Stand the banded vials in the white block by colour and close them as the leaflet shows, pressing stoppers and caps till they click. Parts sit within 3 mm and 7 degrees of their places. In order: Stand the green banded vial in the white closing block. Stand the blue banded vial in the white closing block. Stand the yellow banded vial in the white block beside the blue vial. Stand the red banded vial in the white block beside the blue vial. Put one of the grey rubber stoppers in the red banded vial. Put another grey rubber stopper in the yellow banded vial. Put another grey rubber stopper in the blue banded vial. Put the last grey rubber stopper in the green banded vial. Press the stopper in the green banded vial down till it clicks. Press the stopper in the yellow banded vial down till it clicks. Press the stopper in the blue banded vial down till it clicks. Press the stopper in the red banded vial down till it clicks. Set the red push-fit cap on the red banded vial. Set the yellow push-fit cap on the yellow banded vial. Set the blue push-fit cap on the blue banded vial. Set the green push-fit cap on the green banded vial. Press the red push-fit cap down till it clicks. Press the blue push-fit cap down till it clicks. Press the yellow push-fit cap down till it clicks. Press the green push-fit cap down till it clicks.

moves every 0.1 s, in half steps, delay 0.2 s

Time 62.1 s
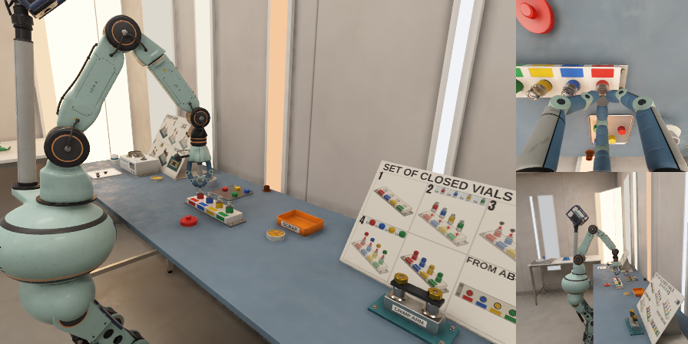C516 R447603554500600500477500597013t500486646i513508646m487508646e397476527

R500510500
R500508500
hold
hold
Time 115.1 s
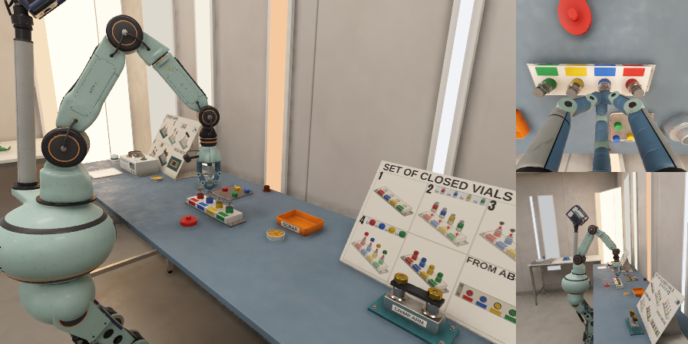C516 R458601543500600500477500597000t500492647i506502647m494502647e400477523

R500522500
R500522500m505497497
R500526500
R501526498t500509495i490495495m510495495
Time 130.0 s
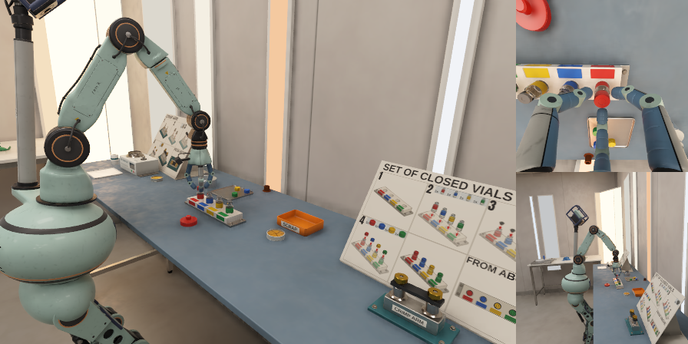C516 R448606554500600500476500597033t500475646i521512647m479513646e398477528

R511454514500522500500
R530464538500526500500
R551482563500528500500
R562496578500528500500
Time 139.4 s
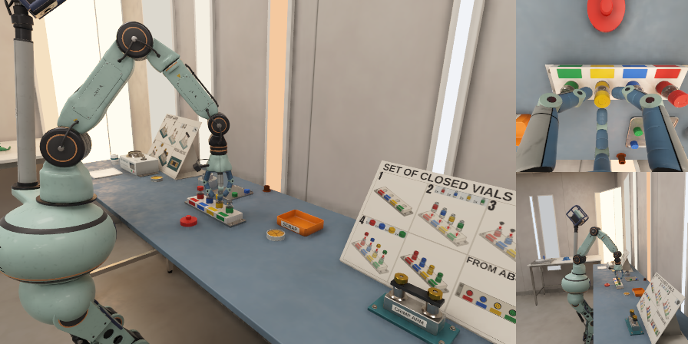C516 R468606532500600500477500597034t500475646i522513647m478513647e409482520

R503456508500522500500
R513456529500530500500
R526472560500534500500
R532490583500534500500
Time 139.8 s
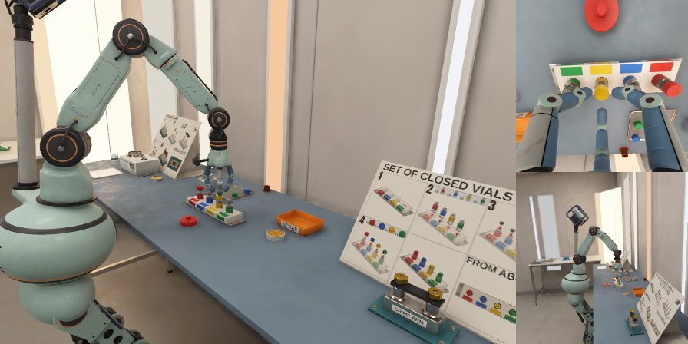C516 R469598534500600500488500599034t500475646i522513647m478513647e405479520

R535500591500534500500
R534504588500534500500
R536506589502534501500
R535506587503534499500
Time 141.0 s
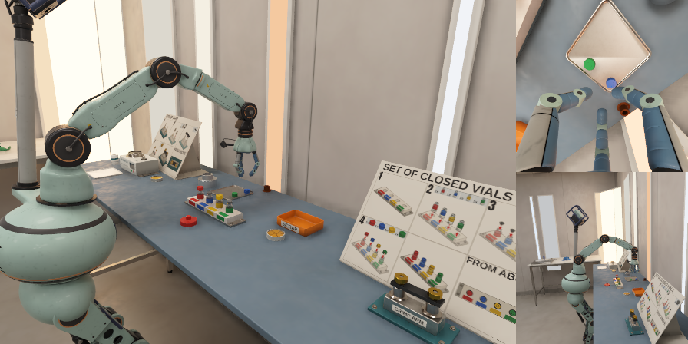C516 R490603588499600500562501579034t500475646i522513647m478513647e423508546

R501518498
hold
hold
R500500500500500500500
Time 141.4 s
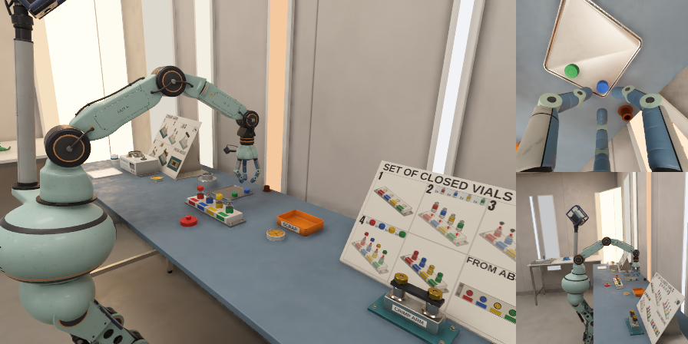C516 R491609590500600500573500568034t500475646i522513647m478513647e424511547

hold
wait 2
R499514502500496500500t500502499i497498499m503498499
R497528501500494500500t500505498i493496497m507496497
R497534501500492500500t500502500i498498499m502499499
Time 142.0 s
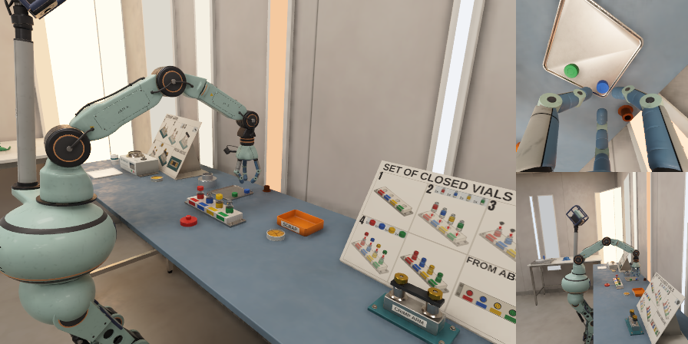C516 R491610590500600500572500569033t500476646i521512646m478513646e425511547

R500532500500492500500t500504499i495497498m505497498
R500532500500492500500t500497502i503502502m497502502
R500530500500492500500t500498501m497501502
R500520500
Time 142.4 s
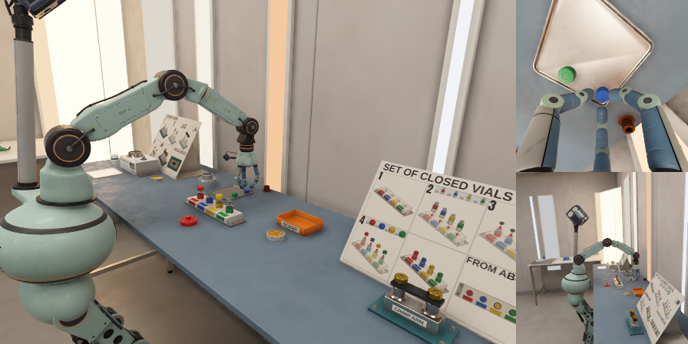C516 R490617590500600500568500573024t500479646i517510645m483510645e426515548

hold
R500502500
hold
hold
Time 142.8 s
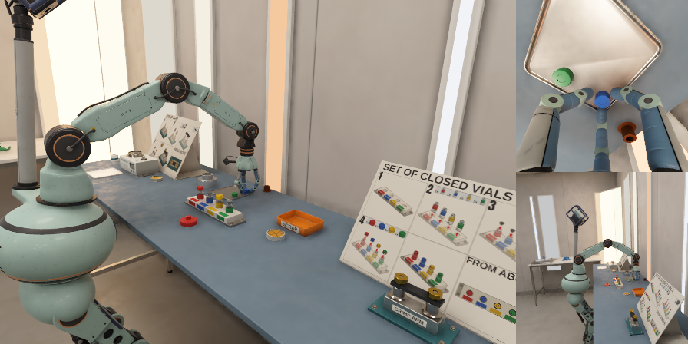C516 R490620590500600500566500575030t500477647i520512647m480511647e427516549

hold
Rt500505500i496497500m505498500
hold
Rt500505500i495497500m505498500
Rt500505500i495497500m505497500
Rt500502499i497498498m503498498
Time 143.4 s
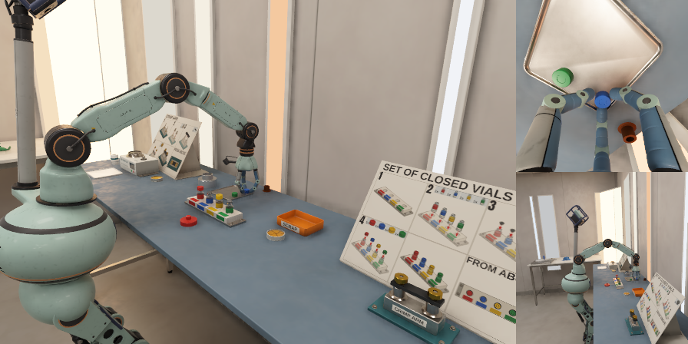C516 R490620590500600500566500575023t500481647i517510647m483510647e427516549

Rt500505497i492496495m508495495
Rt500509495i488493493m512493493
Ri488493494
R500494500
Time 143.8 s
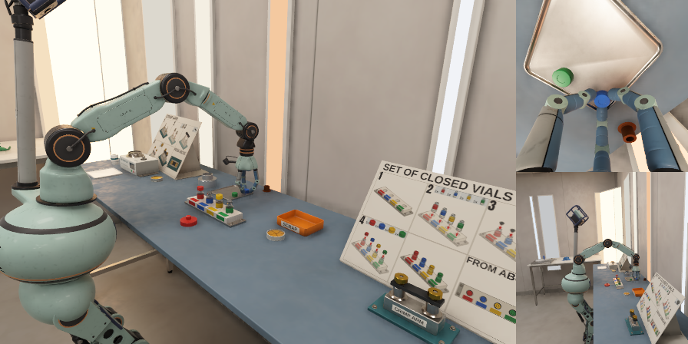C516 R490620590500600500566500575020t500482646i516509646m485509646e427516549

R500486500t500509496
R500472500500492500500
R500454500500480500500
R495434493500472500500
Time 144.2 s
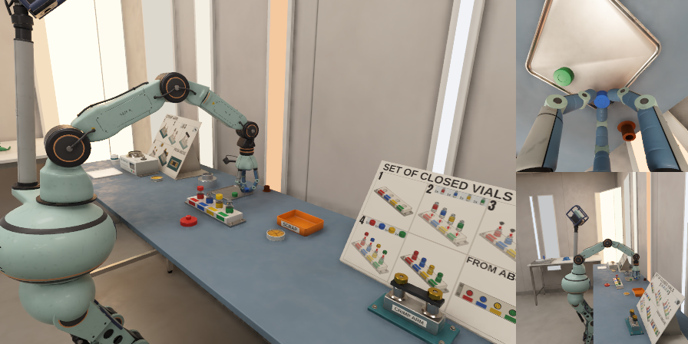C516 R490619590500600500566500575020t500482646i516509646m485509646e426515549

R486418479500468500500
R473420460500468500500
R457438438500470500500
R447460427500470500500
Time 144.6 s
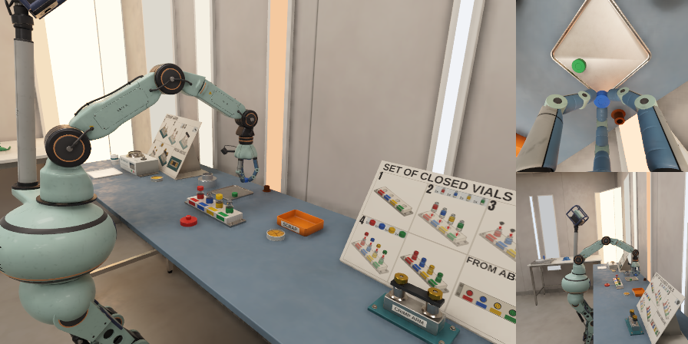C516 R489605588500600500551500586020t500482646i516509646m485509646e423507546

R443478422499468502500
R442488420499468502500
R441490417499470502500
R440490414499470502500
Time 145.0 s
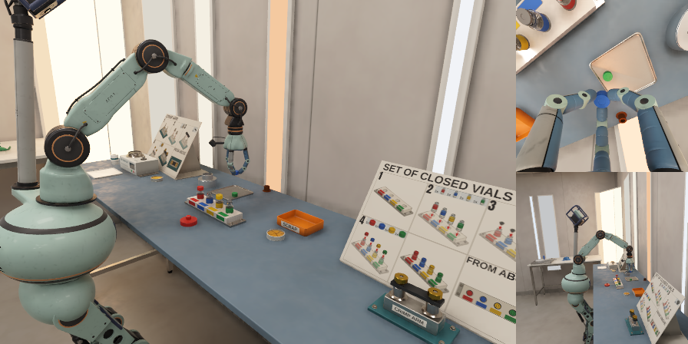C516 R478595573501600500529499596020t500482646i516509646m485509646e412490536

R441492417499468502500
R443498422497468501500
R450510430497470501500
R465524449499470502500
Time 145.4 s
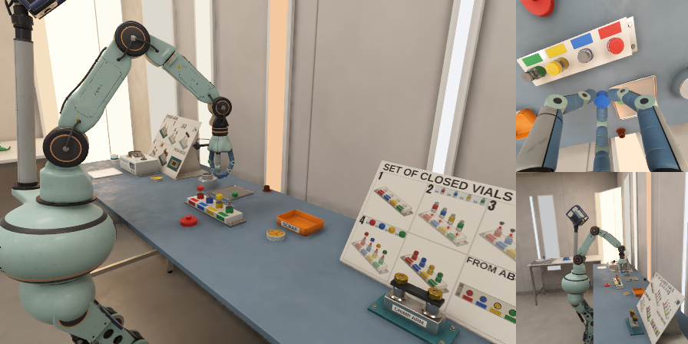C516 R464594552500600501503499600020t500482646i516509646m485509646e399477525

R485536477499468502500
R498534495500476500500
R501518503500490500500
R499504502
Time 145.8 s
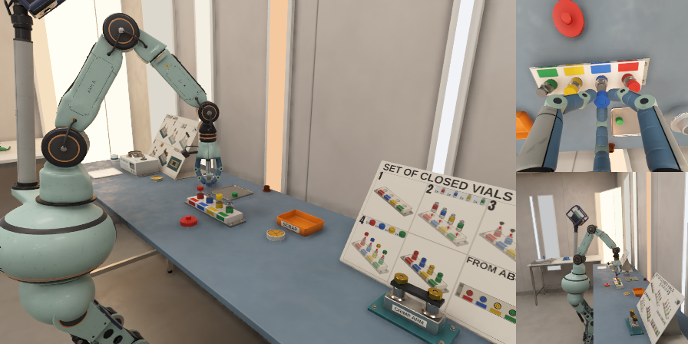C516 R458599543500600500479500598020t500482646i516508646m485509646e400477523

R500502500
hold
hold
hold
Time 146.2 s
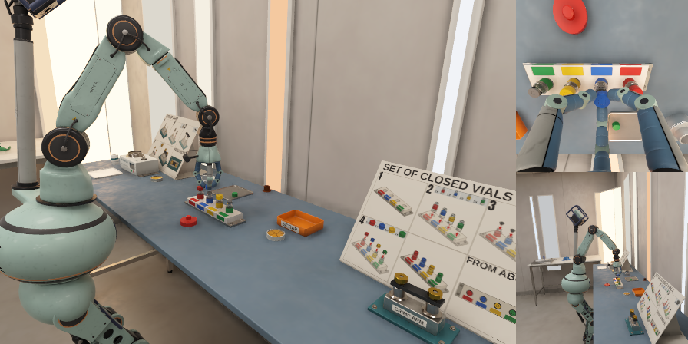C516 R458601543500600500477500597020t500482646i516508646m485509646e400477523

Rm511492495
hold
hold
R501506498
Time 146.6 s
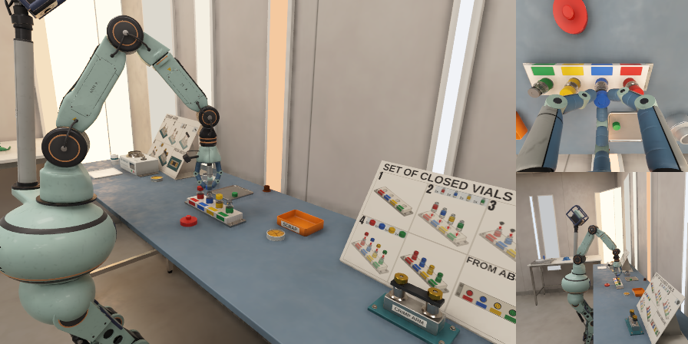C516 R458601543500600500477500597019t500482646i516508646m485509646e400477523

R501514498
R501514498
R500512500
R500510500
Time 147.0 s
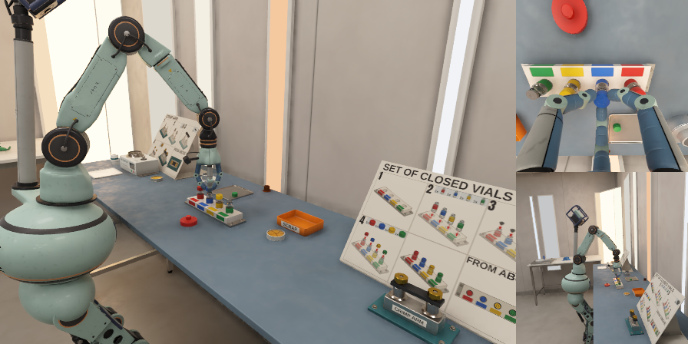C516 R458603543500600500478500597019t500482646i515509646m484508647e402478524

R500510500
R500508500
R500508500
hold
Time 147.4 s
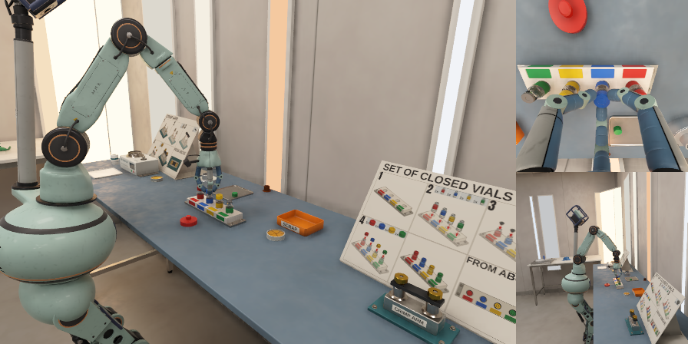C516 R458605543500600500478500597019t500482646i515509646m484508647e403479524

R498502499i490494495m512493494
hold
hold
Rt500507497i492495496m509495495
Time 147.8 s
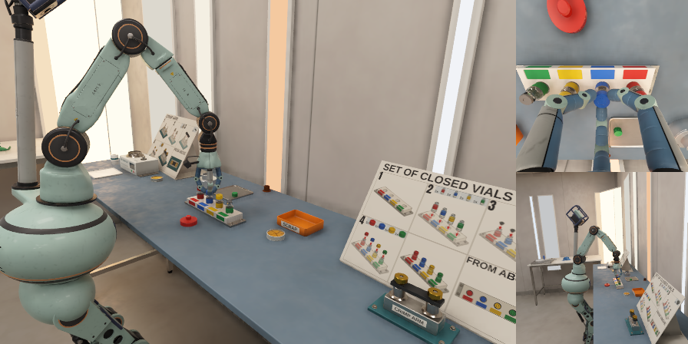C516 R458606543500600500478500597020t500482646i515509646m485508647e403479524

Rt500502499i497498499m503498499
Rt500499500i501501500m499500500
R500502500t500497500i503502500m497501500
Rt500495500i504502500m496502500
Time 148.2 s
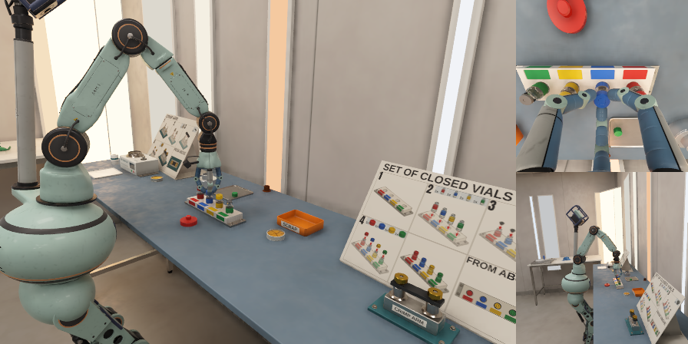C516 R458606543500600500478500597021t500481646i516509646m484509647e403479524

Rt500494500i505503500m494504500
Rt500496500i503502500m496503500
hold
hold
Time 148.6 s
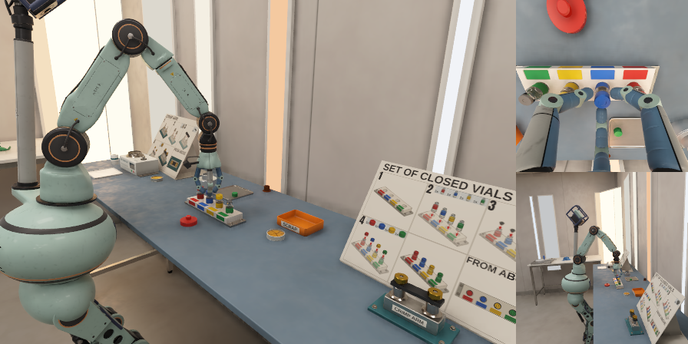C516 R458606543500600500478500597032t500476646i520512646m479511647e403479524

R500498500
R500496500
R500490500
R502482501
R504466506500504500500
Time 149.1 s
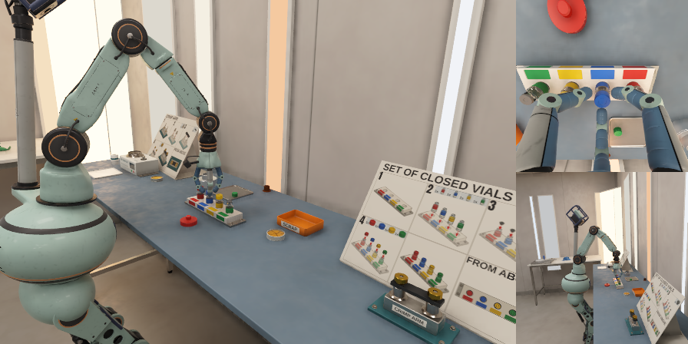C516 R458605543500600500477500597034t500475646i521512646m478512647e403479524

R508454515500510500500
R524464546500514500500
R541484574500514500500
R548498588500512500500
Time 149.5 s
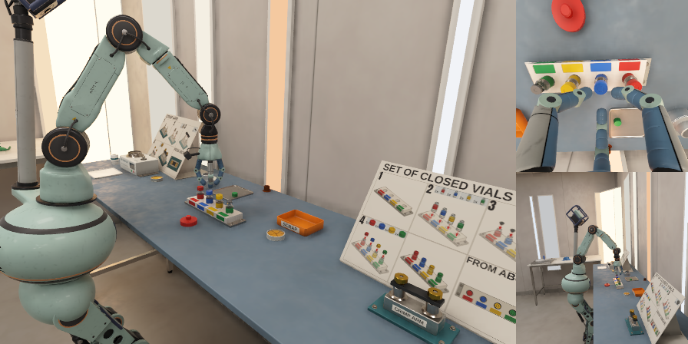C516 R460597548500600500484500599034t500475646i521512646m478512647e400477524

R549504589500512500500
R549510589500514500500
R548516588501514498500
R540528576501512498500
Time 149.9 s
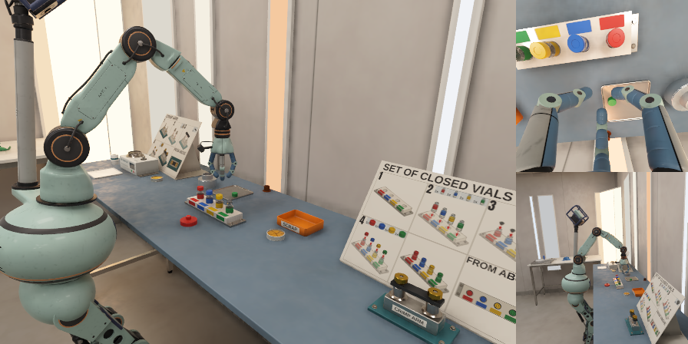C516 R471597567499600499494500600034t500475646i521512646m478512647e409486534

R532540561501512498500
R519544534501512498500
R507542513503512499500
R502526501503508499500
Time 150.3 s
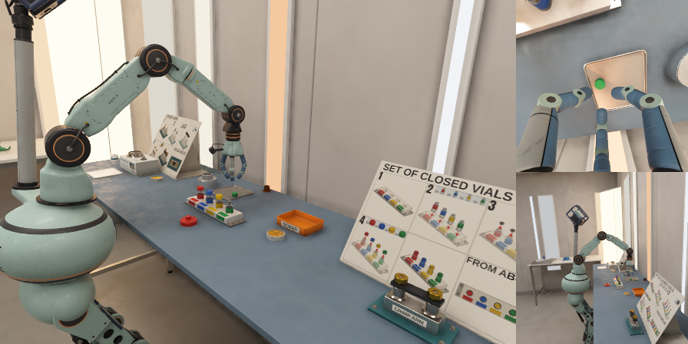C516 R478605581500600499503501600034t500475646i521512646m478512647e416497542

hold
R500502500500500500500
hold
hold
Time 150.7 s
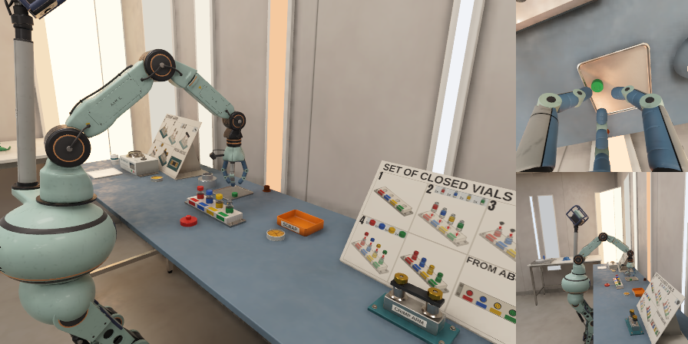C516 R478609581500600500507500600034t500475646i521512646m478512647e417498542

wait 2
R503510490
R504522482
R504532487
R503534495
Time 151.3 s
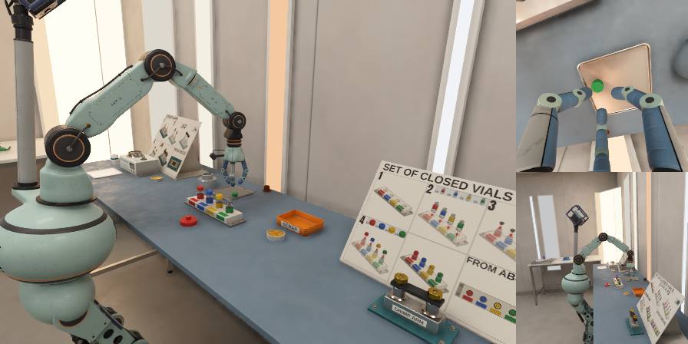C516 R478610579500600500507500600034t500475646i521512646m478512647e418499542

R500536500
R500534500
R498522499
R500508500
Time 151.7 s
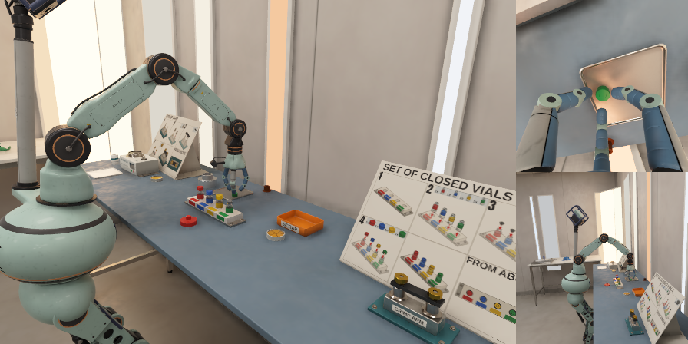C516 R479618578500600500507500600034t500475646i521512646m478512647e421503543

hold
hold
Rt500504500i496498500m505497500
hold
Rt500504500i496498500
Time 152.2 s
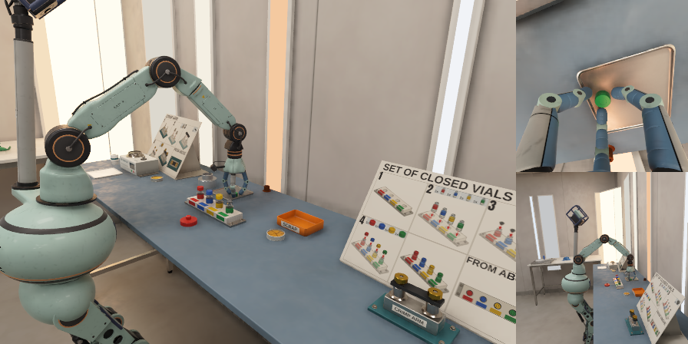C516 R479620578500600500507500600034t500475646i521512646m478512647e421503544

Rt500504500i496498500m505497499
Rt500504500i496498500m505497499
Rt500504500i496498500m505498500
Rt500501499i497498498m503499498
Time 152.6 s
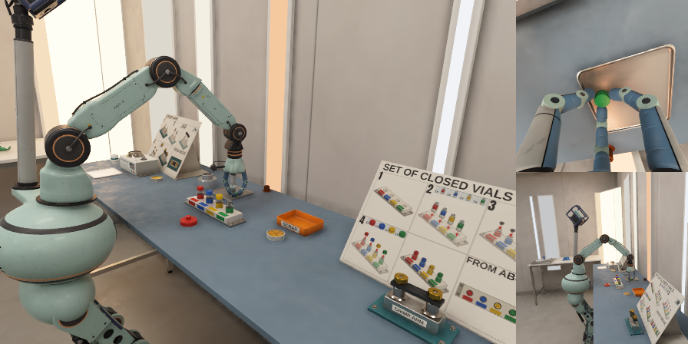C516 R479620578500600500507500600024t500480646i517510646m483509647e421503543

Rt500505498i492495496m508496496
R500502500t500509496i488493493m512493493
Rt500509496
R500500500
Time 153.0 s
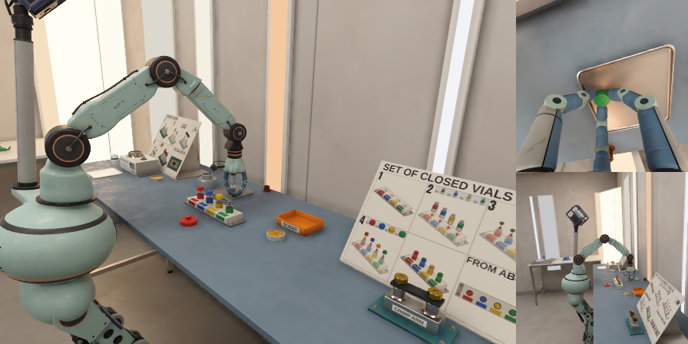C516 R479620578500600500507500600020t500481646i516509646m485509646e421503543

R500492500
R500480500
R500462500500496500500
R500444496500492500500
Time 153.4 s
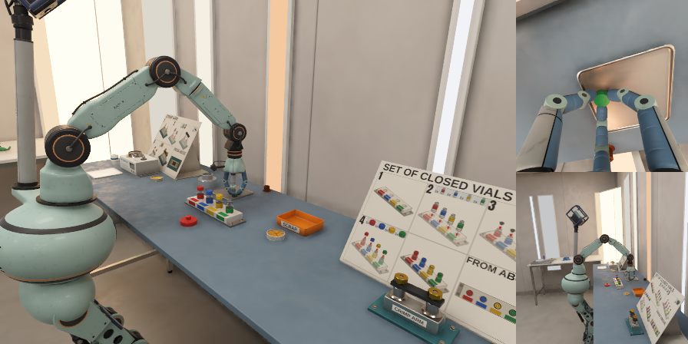C516 R479619578500600500507500600019t500482646i515509646m485508646e421503543

R500426482500490500500
R500418464500490500500
R499430439500490500500
R499450417499490502500
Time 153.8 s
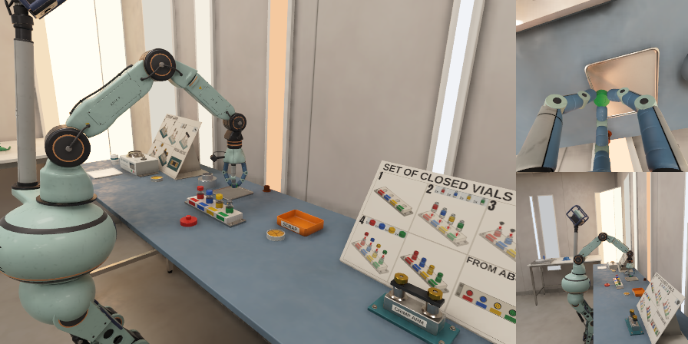C516 R479607577500600500502500600019t500482646i515509646m485508646e417496540

R500470406499490502500
R500484402500490500500
R499490399498490499500
R499490399497490501500
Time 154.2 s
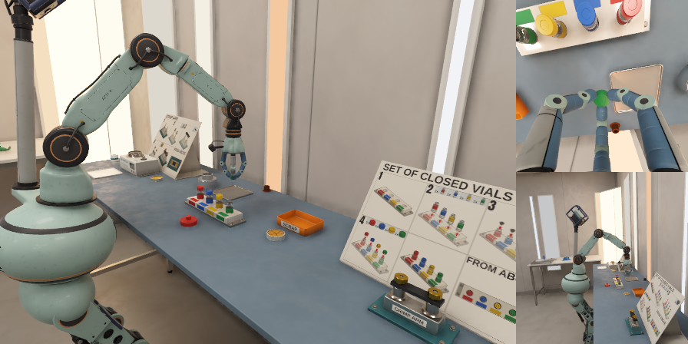C516 R479596560500600500494500600019t500482646i515509646m485508646e412487530

R499490399499490502500
R498494401500490500500
R500506411498492499500
R499518421498492499500
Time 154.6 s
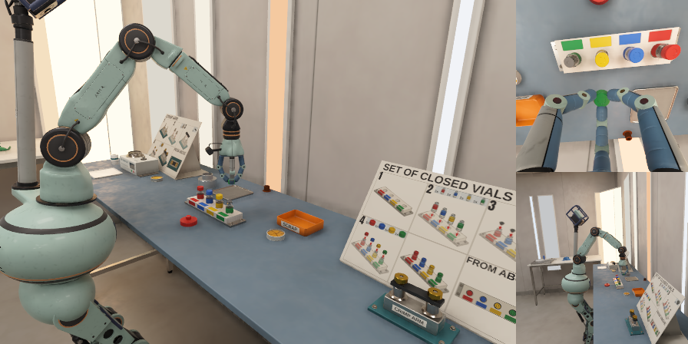C516 R479593535500600501485499599019t500482646i515509646m485508646e409481519

R499530453497490501500
R501536485498490499500
R500528500500494500500
hold
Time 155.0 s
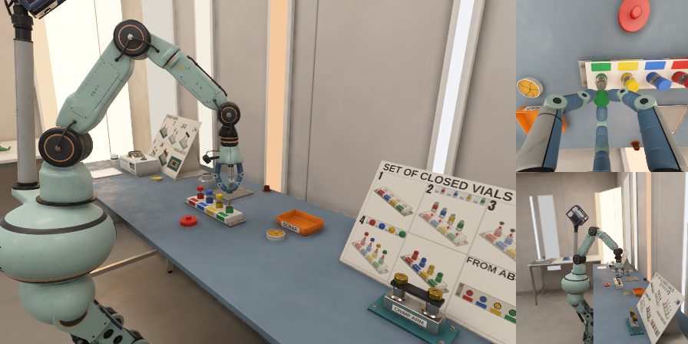C516 R478598521500600500478500598019t500482646i515509646m485508646e411482515

R500502500
Ri489495494m510493494
hold
hold
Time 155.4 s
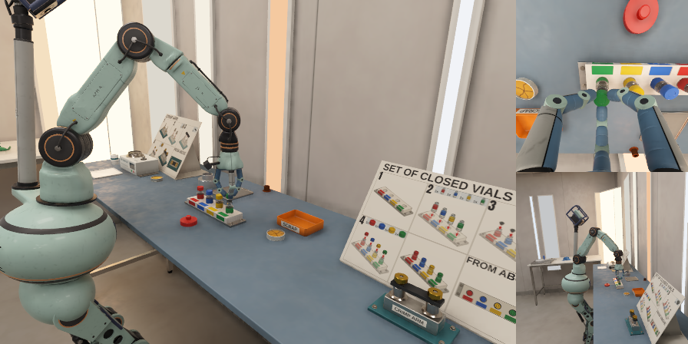C516 R478601521500600500476500597019t500482646i515509646m485508646e412483515

hold
R499508502
R499514502
R499514502
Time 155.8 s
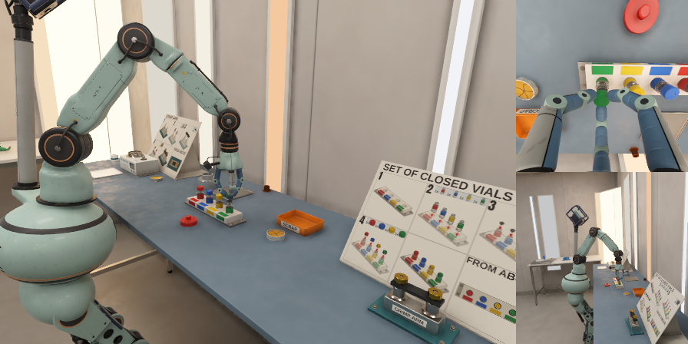C516 R478601521500600500476500597019t500482646i515509646m485508646e413483516

R500512500
R500510500
R500510500
R500510500
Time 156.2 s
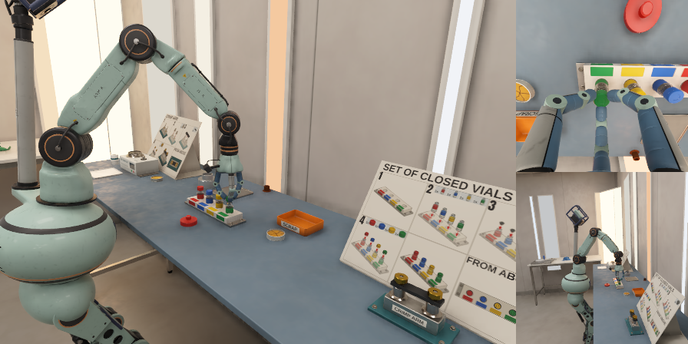C516 R478604522500600500476500597019t500482646i515509646m485508646e414484516

R500508500
Rt500509496i490494496m512494495
hold
hold
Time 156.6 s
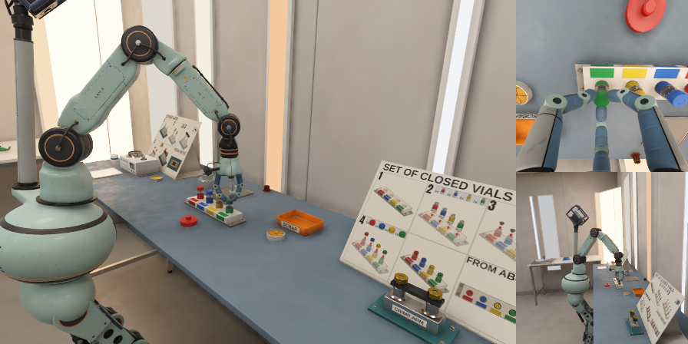C516 R478606522500600500477500597019t500482646i515509646m485508646e415485516

R500502500t500504498i495497497m506497497
Rt500499500i500500499m500500499
R500504500t500498500i502501500m498501500
Rt500496500i503502500m496502500
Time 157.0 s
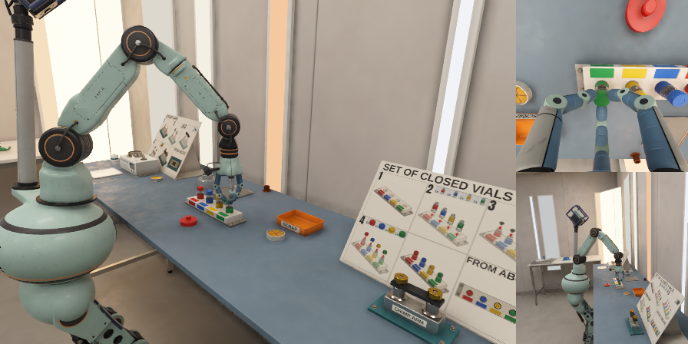C516 R478606522500600500477500597020t500481646i515509646m485508646e415485516

Ri503502500
hold
Rt500498500i502501500m498501500
Ri502501500m498501500
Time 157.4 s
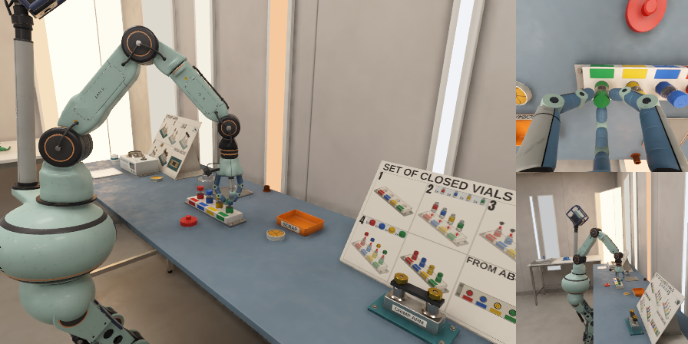C516 R478606522500600500477500597028t500477646i519511646m481510646e415485516

Rm498501500
R500498500m499501500
R500492500
R500486500
R499478502
R498470504
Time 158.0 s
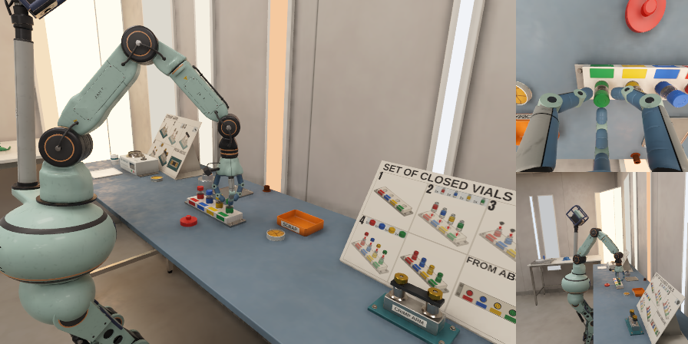C516 R478605522500600500476500597032t500476646i521512646m479512646e414485516

R490472511
R477480524
R476490526
R487496513
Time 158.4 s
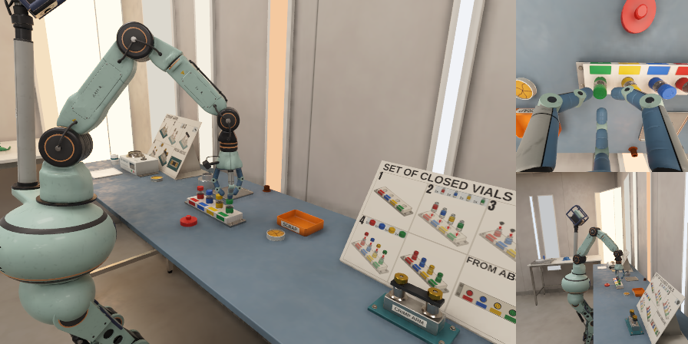C516 R477599523500600500477500597032t500476646i521512646m479512646e410481516

hold
hold
R500502500
R489502513t500504500i497498500m504498500
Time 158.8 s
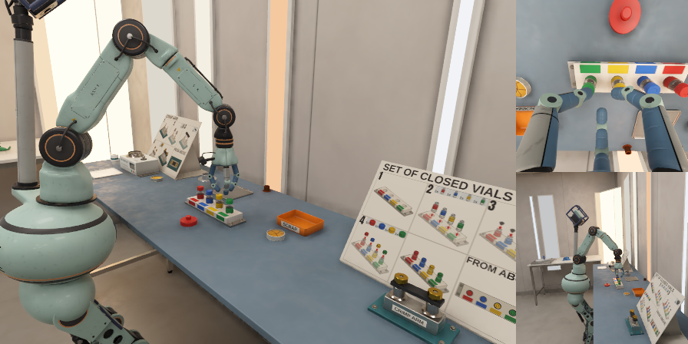C516 R474598526500600500477500597032t500476646i521512646m479512646e408480517

R471502530
R459502542m504498500
R456502547t500504500i497498500m504498500
R457502546i497498500m504498500
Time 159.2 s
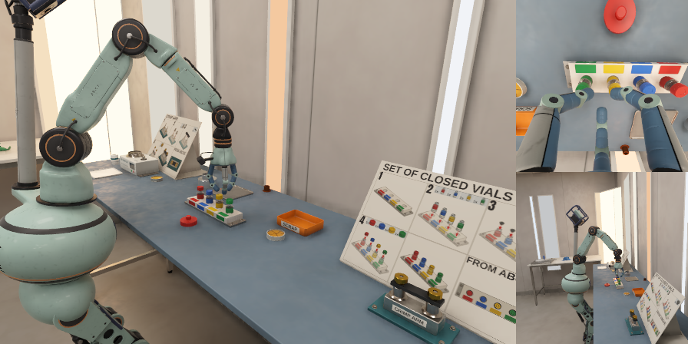C516 R471599529500600500477500597027t500479646i519511646m481511646e407480518

R457504546t500504500i497498500m504498500
R457502546t500504500i497498500m504498500
R457502546t500504500i497498500m504498500
R455502545t500504500i497498500m504498500
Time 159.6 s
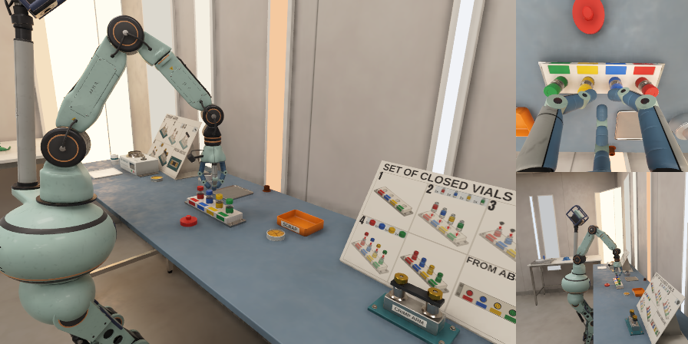C516 R460599541500600500477500597017t500483646i515509646m486508646e400477523

R456502547t500504500i496498500m504497500
R462504541t500504500m504497500
R471502532t500504500i496498500m504497500
R481504520t500504500i496498500m505498500
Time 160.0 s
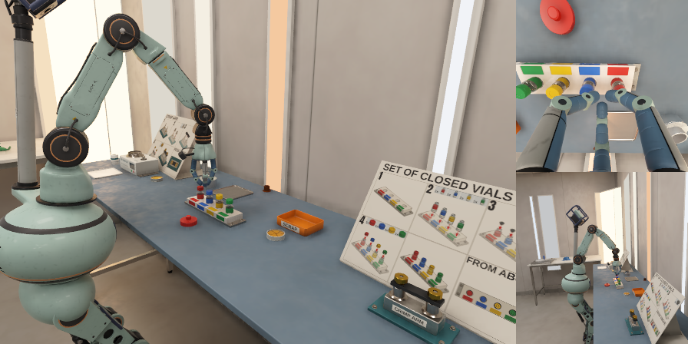C516 R451600551500600500477500597008t500489646i512507646m491505647e395475526

R492510507t500504501m504498500
R499518502t500504500i496498500
R502522501t500504500i496497500m503498499
R500522500t500502499i497498499
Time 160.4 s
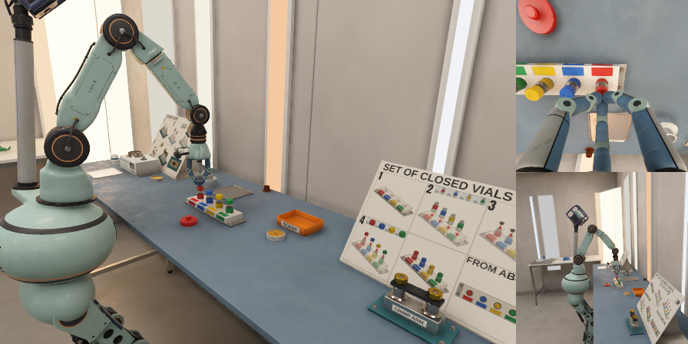C516 R447602554500600500477500597001t500492647i508505647m494504648e396476527

R499528497t500506497i494497496m507495496
R499532497t500510495i490494493m512493493
Rt500512494i487492492m515491491
hold
